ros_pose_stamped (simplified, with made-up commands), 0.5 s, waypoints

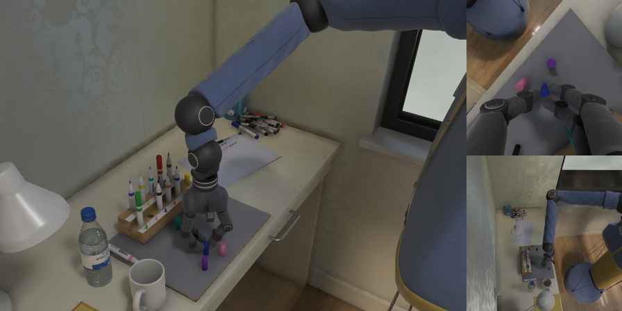R 631 -105 52, 0 -1 -100, 80 60 0, 7, tips 0 -17 177, 15 16 178, -15 8 178. Base. Camera 151 670 922, 39 -74 -56, -87 -48 3
pose: {position: {x: 0.6308, y: -0.1048, z: 0.0519}, orientation: {x: 0.449, y: 0.894, z: -0.004, w: 0.003}}
gripper: {position: 0.0067}
thumb: {thumb_x: 0.0000, thumb_y: -0.0173, thumb_z: 0.1765}
index: {index_x: 0.0152, index_y: 0.0155, index_z: 0.1779}
middle: {middle_x: -0.0152, middle_y: 0.0084, middle_z: 0.1779}
base: {forward: 0.0000, left: 0.0000, turn_left: 0.000}

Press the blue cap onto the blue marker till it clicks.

pose: {position: {x: 0.6308, y: -0.1047, z: 0.0550}, orientation: {x: 0.449, y: 0.894, z: -0.004, w: 0.003}}
gripper: {position: 0.0000}
thumb: {thumb_x: 0.0000, thumb_y: -0.0123, thumb_z: 0.1745}
index: {index_x: 0.0152, index_y: 0.0110, index_z: 0.1765}
middle: {middle_x: -0.0152, middle_y: 0.0067, middle_z: 0.1771}
